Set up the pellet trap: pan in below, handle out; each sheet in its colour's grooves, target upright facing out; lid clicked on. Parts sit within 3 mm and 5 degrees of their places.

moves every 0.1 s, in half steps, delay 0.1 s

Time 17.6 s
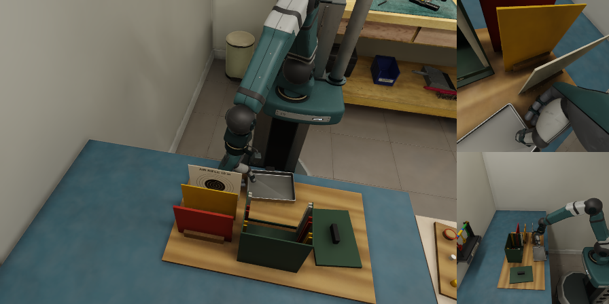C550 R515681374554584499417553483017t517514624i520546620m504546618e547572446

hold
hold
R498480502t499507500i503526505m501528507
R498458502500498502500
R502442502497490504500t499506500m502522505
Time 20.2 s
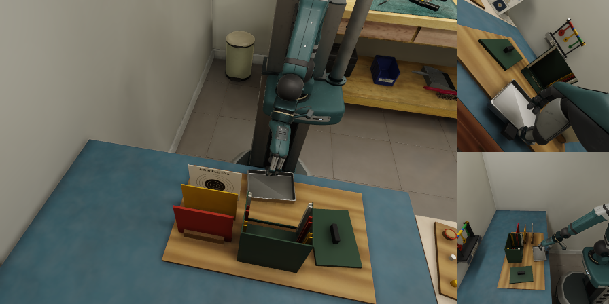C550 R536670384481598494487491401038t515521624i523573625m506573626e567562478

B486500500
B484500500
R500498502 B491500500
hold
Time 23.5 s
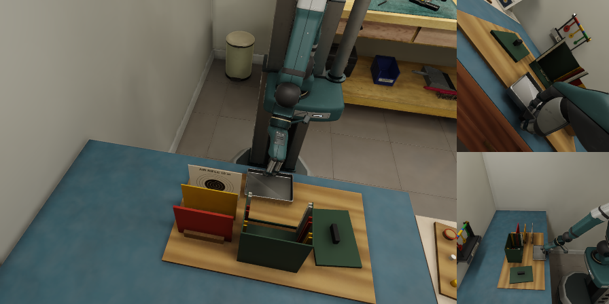C550 R537680388482598494487492401016t517532626i522564625m502563624e565563474

R496482458513494498500
R497482454515494499500
R497484454515492499500
R497486453513492498500
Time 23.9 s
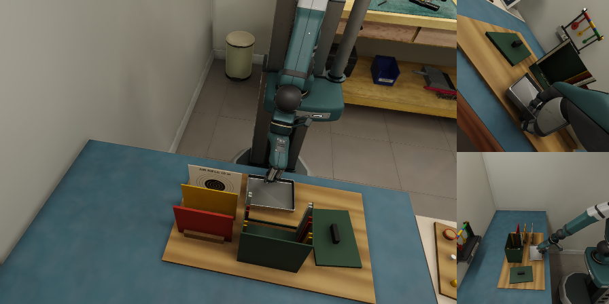C550 R536676379483598504492502400017t516532626i523564625m502563624e564564469

R498488457511494498500
R499490463511494498500
R500494478
hold
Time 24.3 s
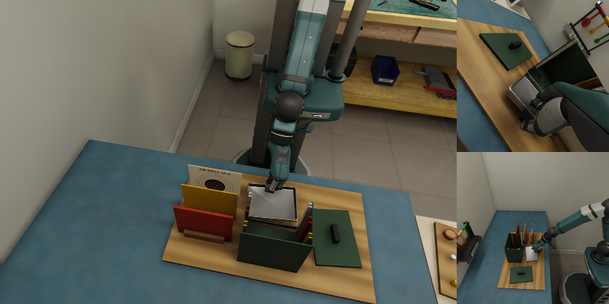C550 R536674371484598512497512401017t516532626i523564625m502563624e562565461

R500498500
hold
R500498500
R502496498498504498500
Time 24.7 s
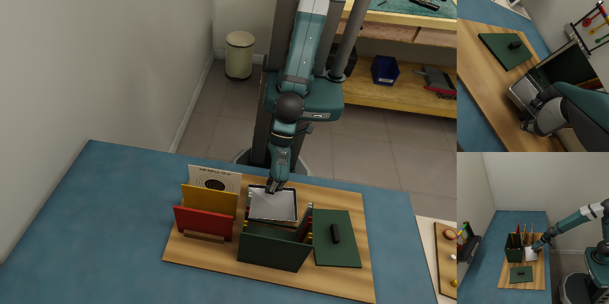C550 R535674371484598512497512401017t516532626i523564625m502563624e562566461

R505494495497508495500
R505498495497508495500
R507502497497508495500
hold
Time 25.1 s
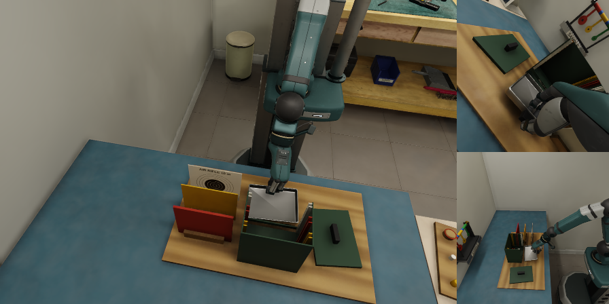C550 R536674370487599511492510401017t516532626i523564625m502563624e562566461

R502498500498502500500
R500498500
hold
R500500498
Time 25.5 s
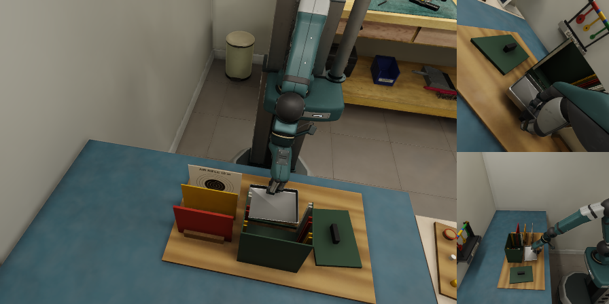C550 R537674370488599511490510401017t516532626i523564625m502563624e562566461

R501500494
R502502492500502498500
R500502490
R500502490498502498500
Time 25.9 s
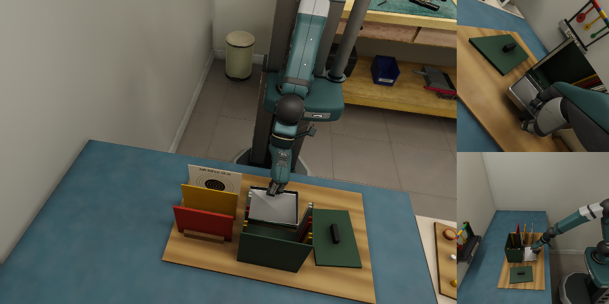C550 R537675369489599511490510401017t516532626i523564625m502563624e561566459

hold
hold
R500496500
R500492498
hold
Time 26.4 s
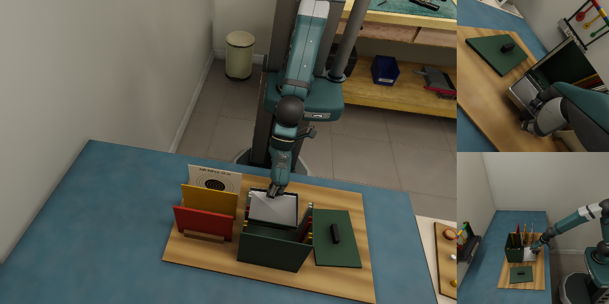C550 R537675367490599511489510401017t516532626i523564625m502563624e561566458

R500498498
R499500496
R497500495498500500500
R496502497496500501500
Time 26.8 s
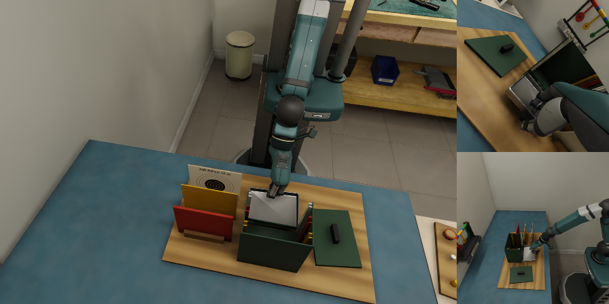C550 R537674367490599511489510401017t516532626i523564625m502563624e561567458

R496506499493500503500
R496508497491502502500
R499508496492502500500
R501506494492502500500
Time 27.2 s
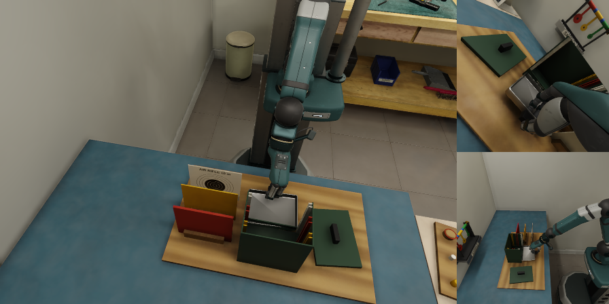C550 R536676366489599507488506401017t516532626i523564625m502563624e561567458

R502504492492500500500
R502504492494500501500
hold
R502500498
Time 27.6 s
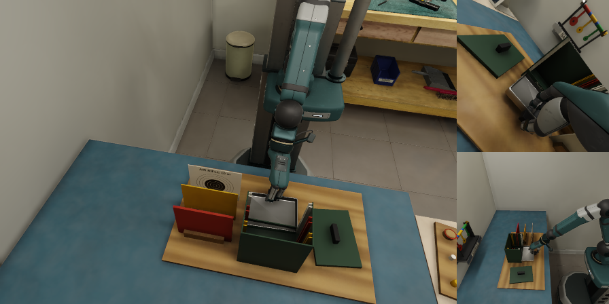C550 R536677364488599502488501401017t516532626i523564625m502563624e561567457

R502498500498500500500
hold
hold
R498502487496500499500
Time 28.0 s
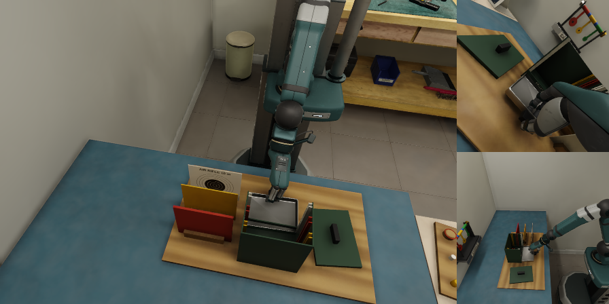C550 R536677364488599502487500401017t516532626i523564625m502563624e561567457

R497506475492502500500
R496506469492502500500
R498502469494500501500
R498502471494500499500
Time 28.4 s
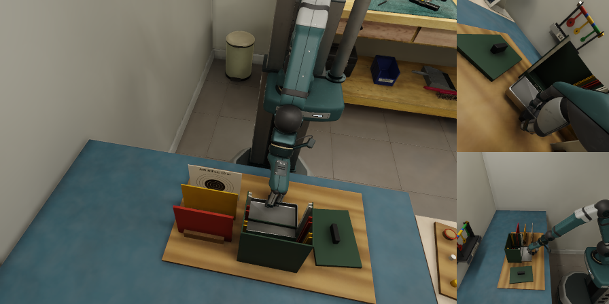C550 R536679360488599498486496401017t516532626i523564625m502563624e560568453

R497502473
R499502484
R499498494498500500500
R500498500
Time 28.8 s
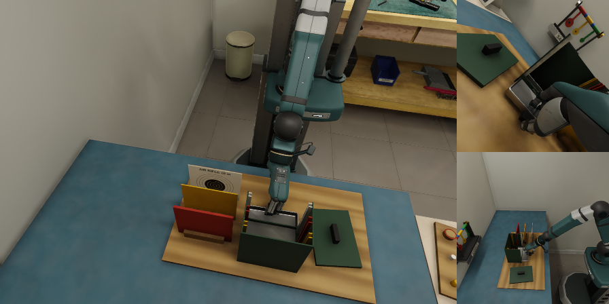C550 R535679354489599496486494401016t516532626i523564625m502563624e559570449

hold
R500500500500500500500t500520494i499490497m501491496
Rt500507498i500497499m500497498
Rt500499500i500501500m500501500
Rt500497500i500503500m500503500
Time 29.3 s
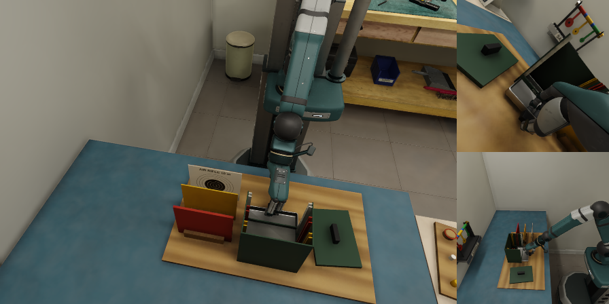C550 R535679354489599496486494401017t516532626i523564625m502564624e559570449

Rt500495500i500505500m499505500
Rt499490499i500508500m501510501
Rt499493499i501504500m503507502
Rt499497499i501500500m503501501
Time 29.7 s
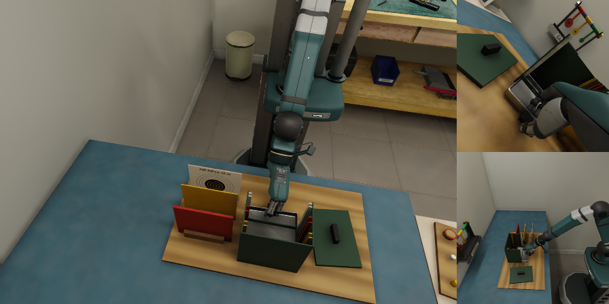C550 R535679354489599496486494401029t516526626i523569626m502570624e559570449

Rm503496500
Rt500502500
R500496500t500501500m501498500
R500470500
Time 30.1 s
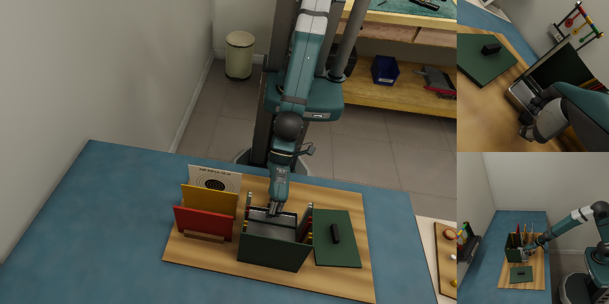C550 R535679354489599495486494401032t515523625i524570626m506570625e559570449

R500446500
R502456502
R500484500
hold
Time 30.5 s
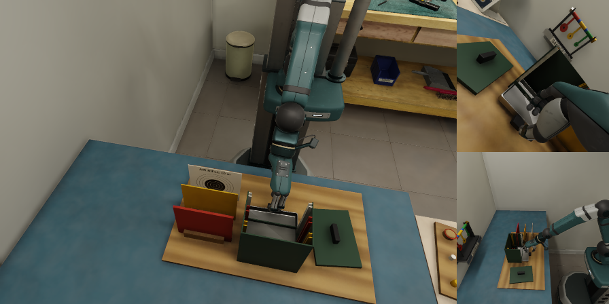C550 R535671354489599495486494401031t516523625i524570626m506569625e560568454

hold
R506504522490502500500t500507500i500493500m500495501
R512506541477504502500t500513500i500487500m500489501
R516508552471506502500m500488500
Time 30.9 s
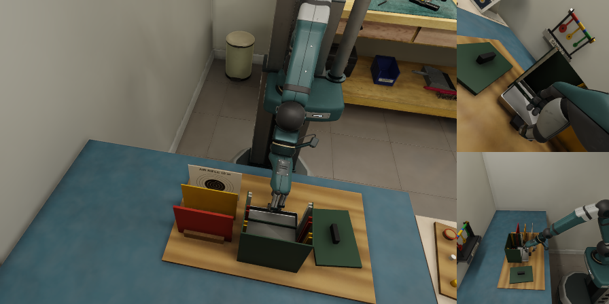C550 R536672355489599493485491401029t516525625i524568626m506569625e561567455

R514516552473506501500t500509498i499495499m500495498
R510532533480504500500t500503499i500498499m500497499
R503542507487502502500t500509497i499495498m500495498
R496536477491500502500t501516494i499491497m500491497
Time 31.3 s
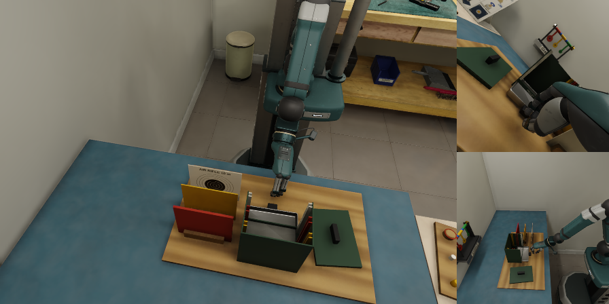C550 R538675365487596474482472406006t516537624i523558625m506559625e562566461

R492518458489500502500t500497501i500502501m500501501
R490506449489500502500t500501500i500499500m500499500
R490502447489500502500t500493502i501503501m500504502
R491502451490500500500m501504502
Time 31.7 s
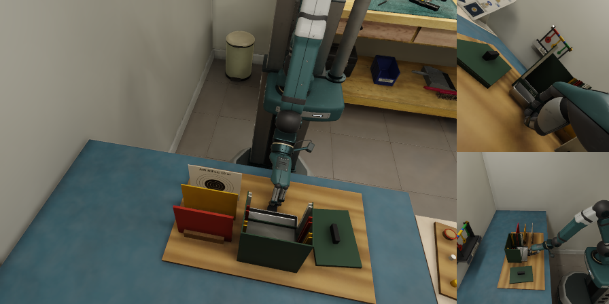C550 R537680357485593467482465408000t516541623i523555624m506554624e560569451

R492502460492500500500m501506503
R494502470494500501500
R494502478496500501500m500503502
R496502487i500501501
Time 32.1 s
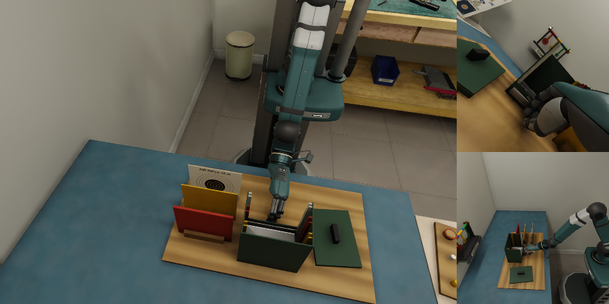C550 R535680348485591461482459411003t515537624i524556625m506554624e558572445

R498502489498500500500m500508503
Ri501505502m501510504
Ri501506502m501511504
R498500498t500494500i501514502m501519504
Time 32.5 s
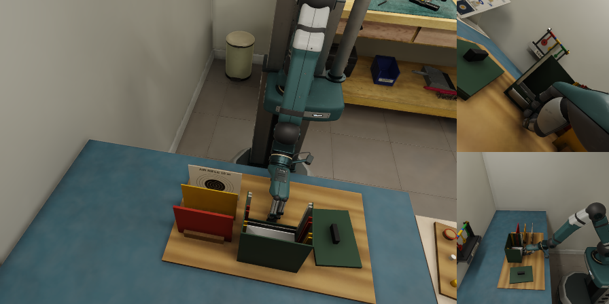C550 R535680347485590460482458411000t515537624i523552624m506551623e558573444

R500494512t500491501i501516502m500523504
R501482525502500500500i501519502m500525504
R491454525506502501500t500496500i501516501m500519502
R477428522510504502500i500503500m500501500
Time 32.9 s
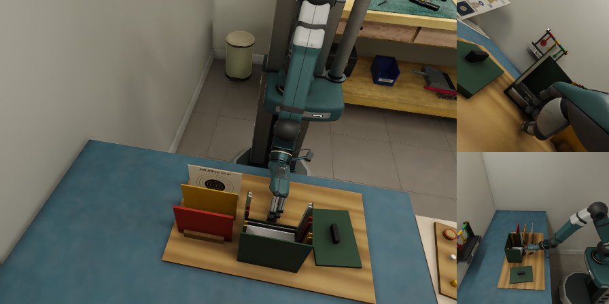C550 R535678350484590460482458411024t515530625i524566626m506571626e559571447

R466412518512504502500i500495500m500491499
R459408510514506501500m500489499
R452408507514506501500i500495499m500493499
R446412505516506501500
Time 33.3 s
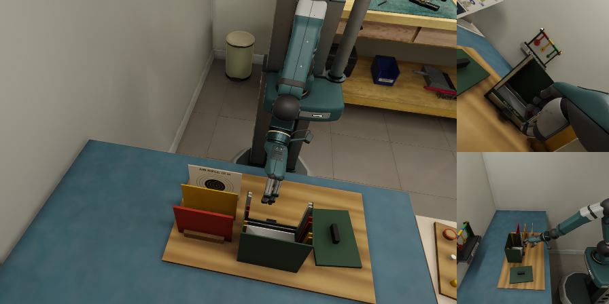C550 R529661354482593468480465408025t516529624i524568626m506569626e561565462

R438420502518508500500
R427430496520508500500m500499500
R415450489523508498500
R405470483525508499500
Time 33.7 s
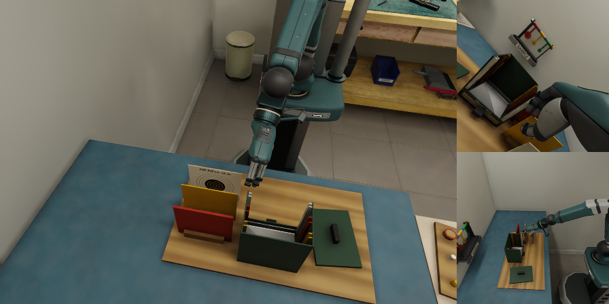C550 R516643354481596482475477406022t515528624i524565625m506566625e561564467

R407498477523506498500
R415518475521504498500
R435524479515502497500
R456522485509502498500
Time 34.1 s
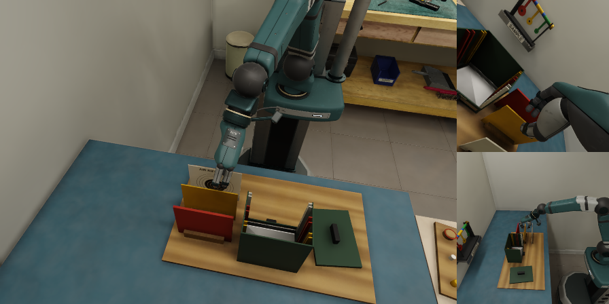C550 R497641350483599500471495405022t515528624i524565625m506565626e552569454

R476512495504500501500
hold
hold
R500500500
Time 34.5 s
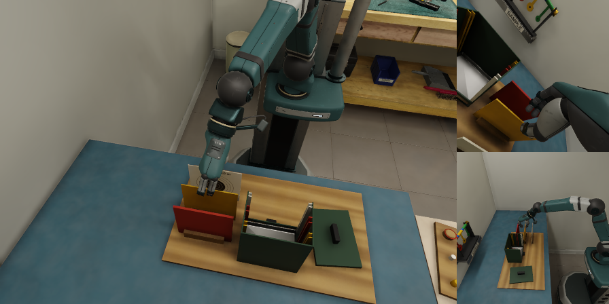C550 R491644348483598505470499405022t515528624i524565625m506565626e548572449

R500504500
R500520500
R500536500
R500540500
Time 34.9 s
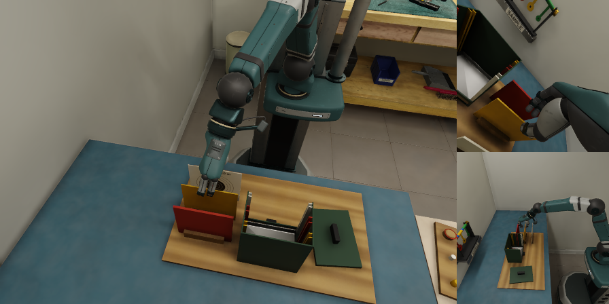C550 R491646349483598504470499405022t515528624i524565625m506565626e548572449

R500534502500502498500
R500520502
R500506500500500500500
R500500500
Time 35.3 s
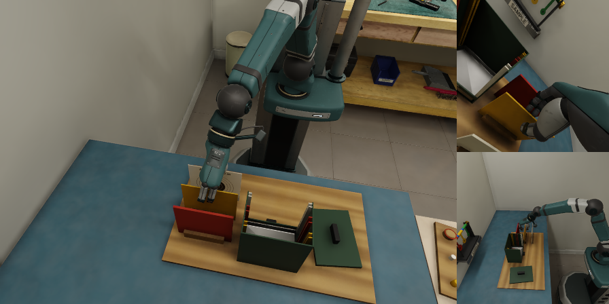C550 R491653349484599505469500405022t515528624i524565625m506565626e547573447

hold
Rt500504500i500496500m500495499
Rm500495499
Ri500496500m500495500
Rt500503500i500496500m500496500
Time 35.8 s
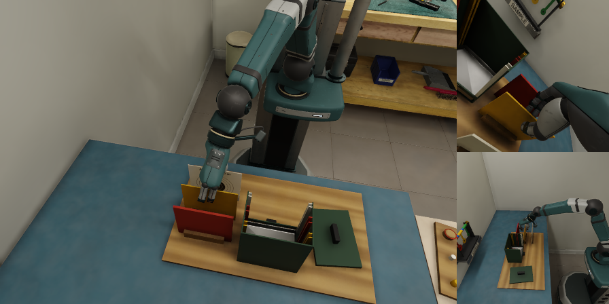C550 R491653349484599505470500405016t516531624i524562625m506562625e547573447

Rt499503500i500496500m500496500
Rt499503500i500496500m500495500
Rt500504500i500496500m500496500
Rt500504500i500496500m500496500
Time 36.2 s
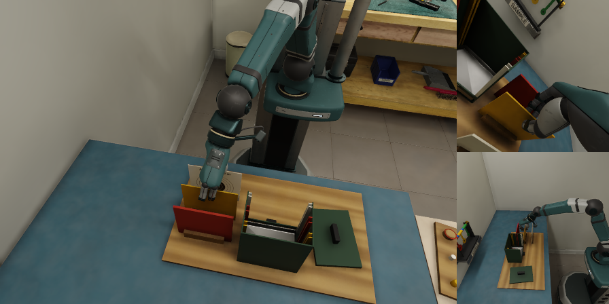C550 R491653349484599505470500405008t515534624i524558625m506557625e547573447

Rt500504500i500495500m500495500
Rt500502500i500495500m501500500
Rt500503499i499499500m500499499
Rt501511496i498497498m499495497
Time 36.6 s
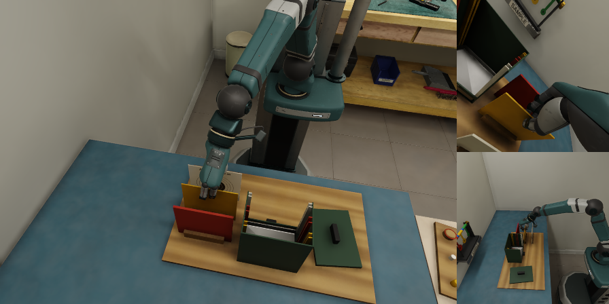C550 R491653349484599505470500405001t515537625i524553625m507554626e547573447

Rt502518493i498494496m499491495
Rt502518493i498493496m499490495
Ri498492497m499490495
hold
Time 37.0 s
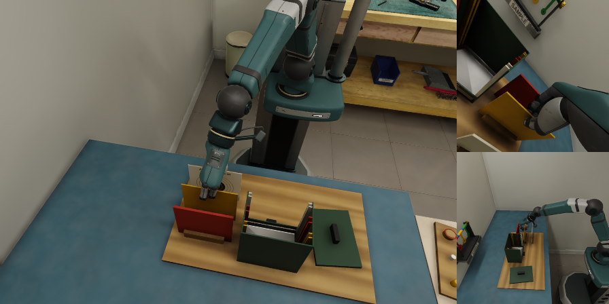C550 R491653349484599505470500405000t515540624i523552624m506553625e547573447

Ri499493497
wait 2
R500478500
R500454500
R500426500
R500408502
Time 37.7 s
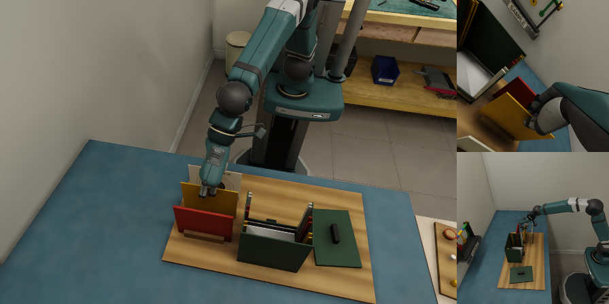C550 R491649348484599505470500405000t515540624i523552624m506553625e548573448

R500402502
R500400500
R500402500
R500404500
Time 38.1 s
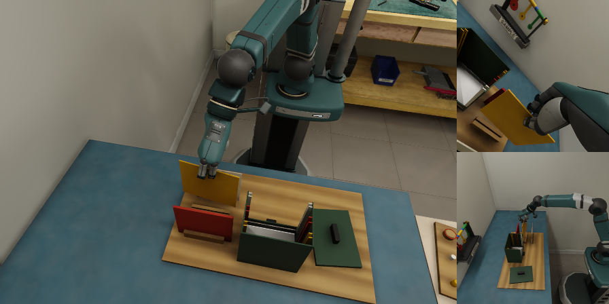C550 R491629349484599505470499405000t515539624i524552624m506552625e549571451

R505406497
R515412489498498500500
R537434471498496498500
R558462455497496493500
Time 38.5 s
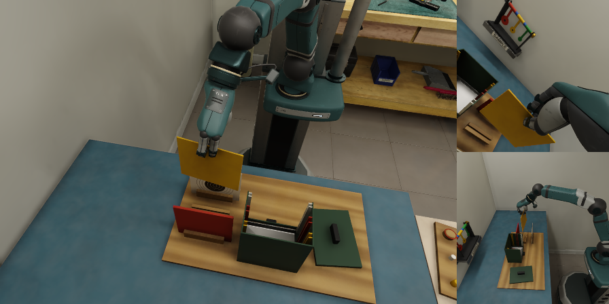C550 R492609347484599504470499405000t515539624i524552624m506552625e549572450

R568486444497496493500
R571500441497494493500
R573506441495494493500
R573506441495494493500
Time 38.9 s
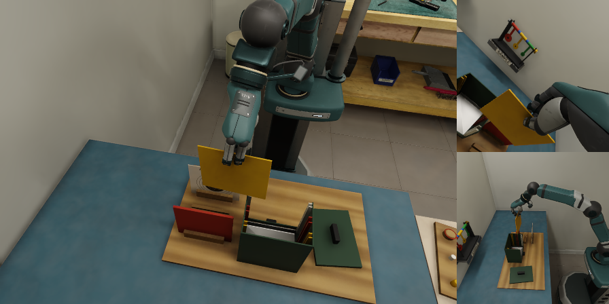C550 R506605336489599502474499403000t515539624i524552624m506552625e550575443

R573504441497494493500
R570504445497496493500
R558504455497496493500
R543500470t501518493i498493498
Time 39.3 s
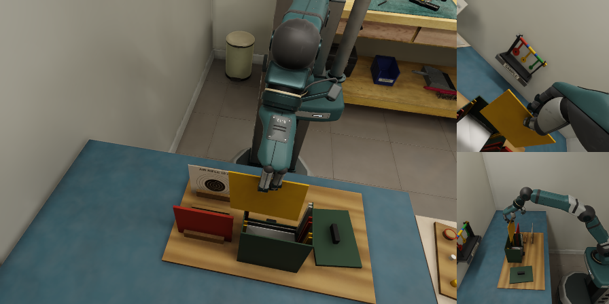C550 R521607323493600499478498403000t515539624i524552624m506552625e553580434

R524498484
hold
hold
hold
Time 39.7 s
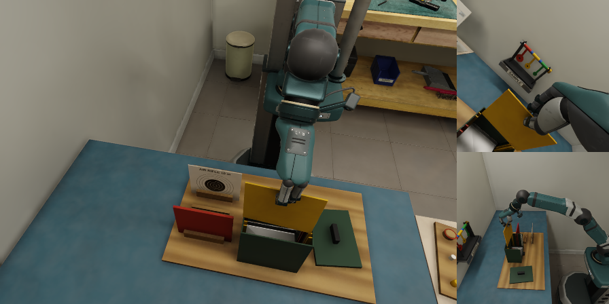C550 R527607319495600499479498402000t515540624i523553625m506552625e554583430

hold
Rt502516493i498492496
hold
hold
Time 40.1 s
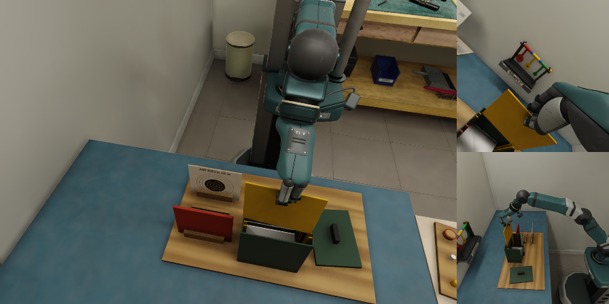C550 R527607319495600498479498402000t515540624i523553625m506552625e554583430

Ri499492497
hold
hold
hold
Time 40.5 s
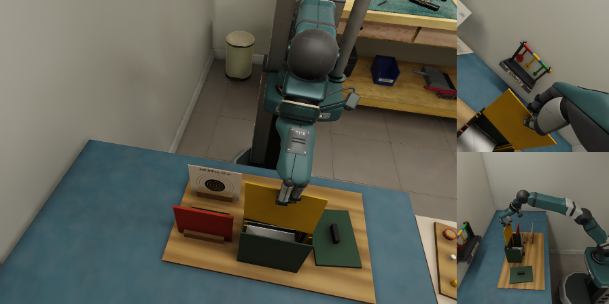C550 R527607319495600498479498402000t516540623i524553625m506552625e554583430

hold
hold
R506502501498496502500
R510506500497492505500
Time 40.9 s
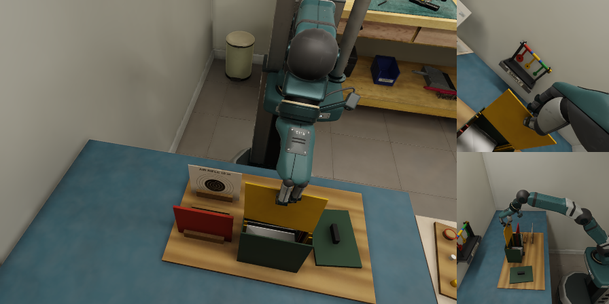C550 R527607319495600498479498402000t516540623i524553625m506552625e554583430

R512506500496490507500
R511506498497492505500
R506502499499496504500
R502498500500498502500
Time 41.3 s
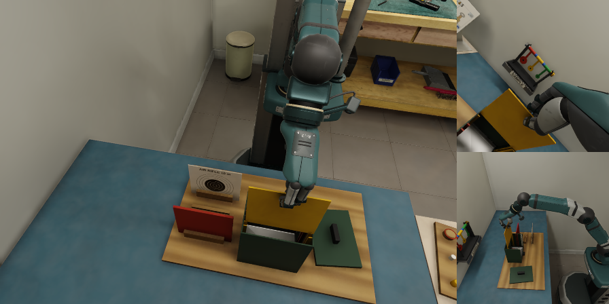C550 R529609318491600496485494401000t516540623i524553625m506552625e555580433

hold
hold
hold
R502498502498500500500
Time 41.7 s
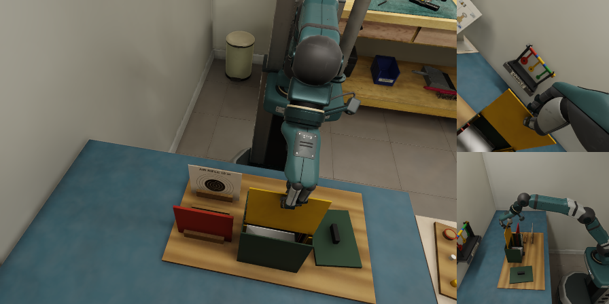C550 R529610318490599495486494401000t516540623i524553625m506552625e556580433

R501502504496500501500
R501502504
R500502502
R496504501
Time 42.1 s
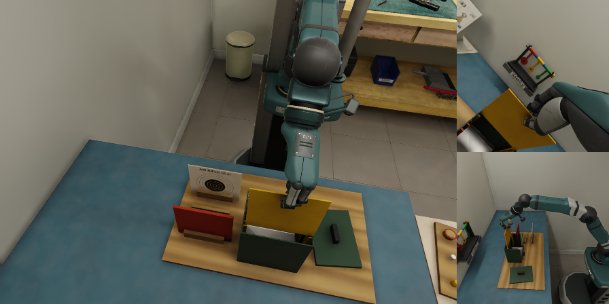C550 R529610319490599494486492401000t516540623i524553625m506552625e556579435

R491502502500500502500
R493500503
R500500502
R502504500
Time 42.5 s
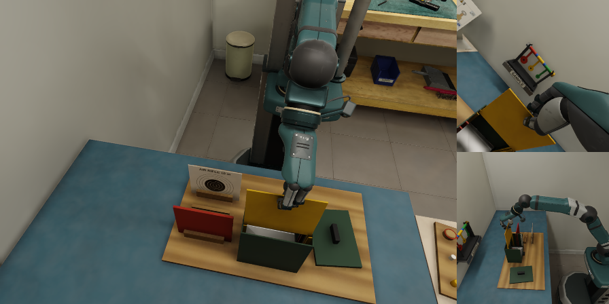C550 R528611319489599493486492401000t516540623i524553625m506552625e556578436

R504504501
hold
R502498500500500500500
hold
